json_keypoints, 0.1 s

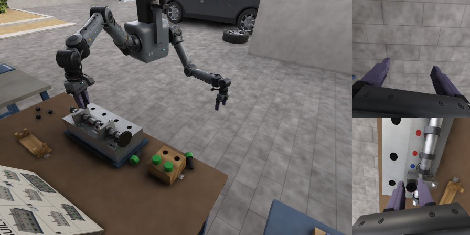R 386 -749 1037, 0 0 -100, 48 -88 0, 29. L 615 183 667, 0 0 -100, 0 100 0, 94. Base. Camera 1196 -1005 1526, -53 59 -61, 74 67 1
{"right": {"points": [386.0, -748.8, 1156.7, 374.6, -727.3, 1036.7, 398.1, -770.7, 1036.8]}, "left": {"points": [614.6, 183.0, 786.6, 614.6, 240.0, 666.6, 614.6, 126.0, 666.6]}, "base": [0.0, 0.0, 0.000]}

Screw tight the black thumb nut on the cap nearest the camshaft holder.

{"right": {"points": [385.9, -749.1, 1156.3, 365.9, -735.0, 1036.3, 406.3, -763.4, 1036.4]}, "left": {"points": [614.9, 183.0, 786.9, 614.9, 240.0, 666.9, 614.9, 126.0, 666.9]}, "base": [-0.2, 0.2, 0.000]}
